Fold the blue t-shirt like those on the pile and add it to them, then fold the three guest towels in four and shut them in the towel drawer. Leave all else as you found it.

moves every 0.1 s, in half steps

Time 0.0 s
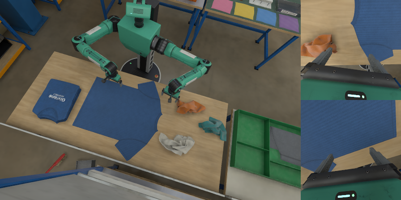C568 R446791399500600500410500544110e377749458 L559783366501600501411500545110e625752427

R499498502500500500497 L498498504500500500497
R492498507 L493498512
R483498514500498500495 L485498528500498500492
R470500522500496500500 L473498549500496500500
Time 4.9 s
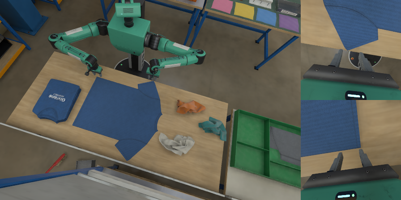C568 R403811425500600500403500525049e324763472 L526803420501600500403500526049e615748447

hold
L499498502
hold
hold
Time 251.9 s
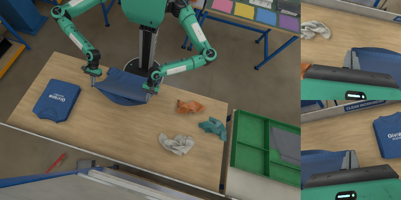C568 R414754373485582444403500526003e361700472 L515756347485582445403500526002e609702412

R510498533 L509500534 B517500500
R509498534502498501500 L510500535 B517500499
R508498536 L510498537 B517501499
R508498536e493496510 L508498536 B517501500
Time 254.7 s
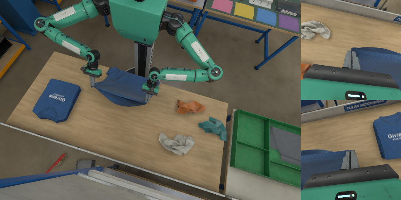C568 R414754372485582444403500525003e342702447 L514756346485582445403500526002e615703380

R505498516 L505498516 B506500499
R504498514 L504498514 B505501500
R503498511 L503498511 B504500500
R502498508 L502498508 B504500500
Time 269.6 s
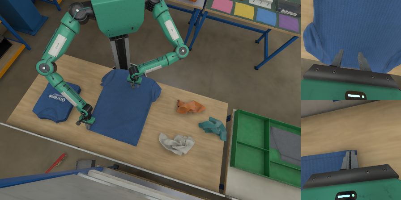C568 R396826307488588455403500526003e350722383 L488798398500600500402500521044e571723435

R471496516500508500500 B496492518
R474498515500506500500 B496492517
R475498516500506500500 B497492516
R474498515500506500500 B497492516
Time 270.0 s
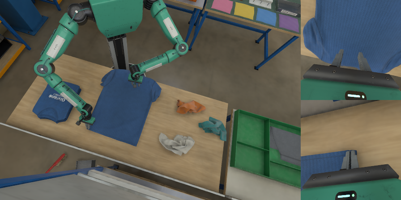C568 R396826307488588455403500526003e348721380 L490798400500600500401500516044e571723442

R476498514500506500500 B497493515
R477498513499506502500 B498494513
R480496512499506502500 B498494512
R484498512500504500500 B498494511
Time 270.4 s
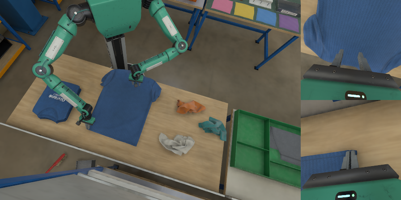C568 R397826307487588455403500526003e347720377 L491798402500600500401500512044e570723447

R485498510500504500500 B498495510
R484498509500504500500 B498496509
R487496507 B498496508
R489496508500502500500 B499497507
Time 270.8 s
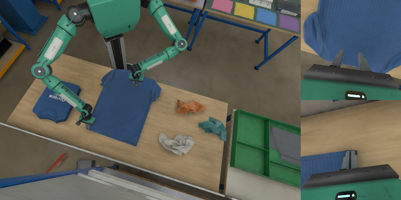C568 R396826307488588455403500525003e346719376 L491798403500600500400500509044e569723450

R492498507 B499497506
R494498506500502500500 B499498505
B499499503
R498496504 B500499502
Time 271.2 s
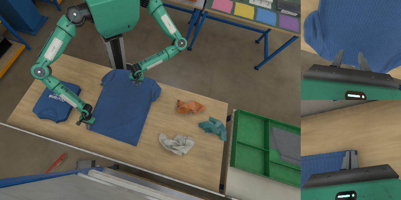C568 R397826307488588455403500525003e345719375 L491798403500600500400500508044e569723452

hold
hold
hold
hold
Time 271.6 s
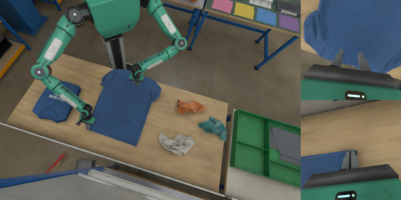C568 R397826307488588455403500525003e345719374 L492798403500600500400500508044e569723452

L486502509
L469506515500502500500
L454508523500504500500
L441510525500504500500
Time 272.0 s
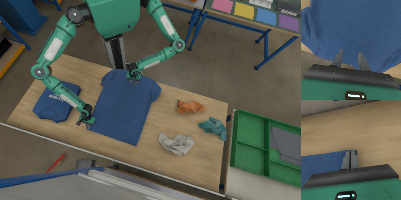C568 R397826307488588455403500525003e345719374 L484800407500600500400500510044e565726450

L433512527498504499500
L428514532500504500500
L427514533500504500500
L426514533500506500500e447522476
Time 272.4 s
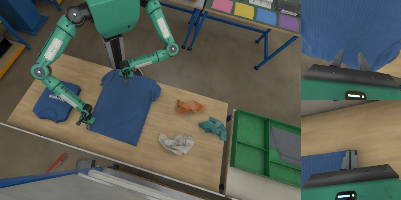C568 R397826307488588455403500525003e345719374 L470803412500600500401500512044e555732446

L427512531e444520477
L426512533500504500497e442522480
L426512533499506502500
L426512533497506501500
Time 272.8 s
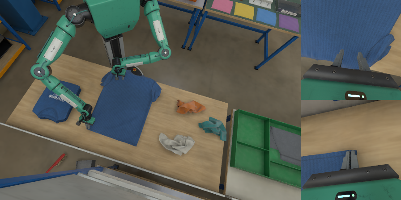C568 R397826307488588455403500525003e345719374 L453806418500600500401500516041e543737441

L426512533500506500500
L427512531500506500500
L427512531500506500500
L427510531500506500500
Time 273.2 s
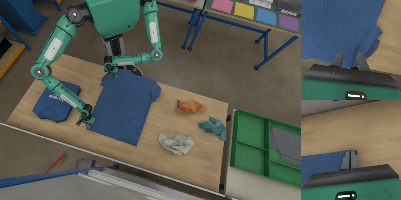C568 R397826307488588455403500525003e345719374 L435809425500600500402500521041e528742439

L429508530500506500500e436512493
L436508529499504502500e439508494
L449506523499504502500
L464504517
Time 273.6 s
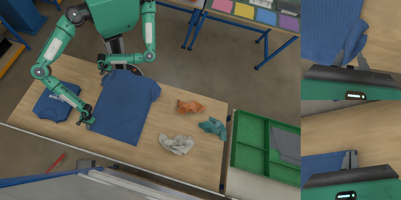C568 R397826307488588455403500525003e346719374 L422811430500600500403500525041e515745438

L484502509500502500500
hold
L501498503
hold
hold
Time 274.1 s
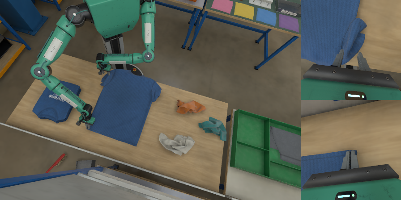C568 R397826307488588455403500525003e346719374 L420811431500600500403500525041e513745438

hold
hold
L503500504
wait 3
L500504509500500500497
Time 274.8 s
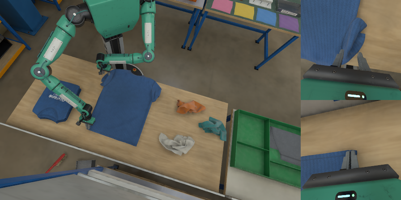C568 R397826307488588455403500525003e346719374 L421811431500600500403500525041e513745438

L498512517
L498524524
L501532528500500500497
L502538526
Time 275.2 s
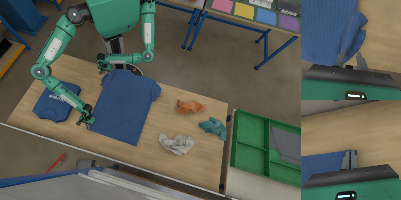C568 R397826307488588455403500525003e346719374 L420815435500600500403500525035e513748441

L500542521
L500544513
L501542510
L502534505e494508506
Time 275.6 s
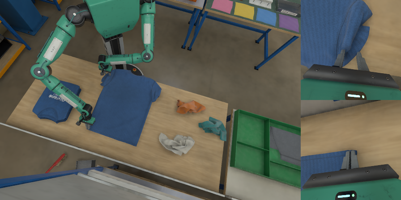C568 R397826307488588455403500525003e346719374 L420826438500600500403500525035e511752444

L501524503e495502502
L501510503
hold
hold
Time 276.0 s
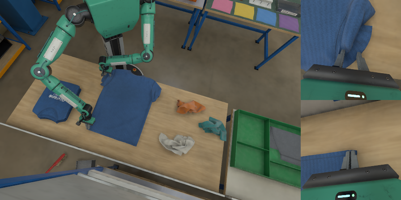C568 R397826307488588455403500525003e346719374 L420829438500600500403500525035e511753445

hold
L501502503
hold
L501504503
L499504502
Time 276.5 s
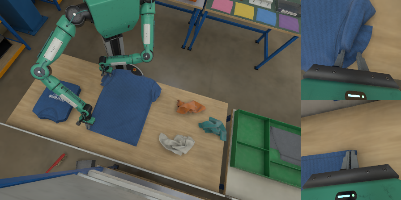C568 R397826307488588455403500525003e346719374 L420830439500600500403500525035e511753445

L501504503
L501504503
hold
L501504503
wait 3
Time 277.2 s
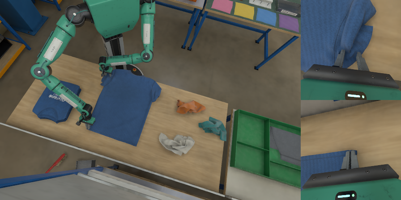C568 R397826307488588455403500525003e346719374 L420830438500600500403500525035e511753445

L502502501499500502492
L504504500
L506504501500500500490
L509502500
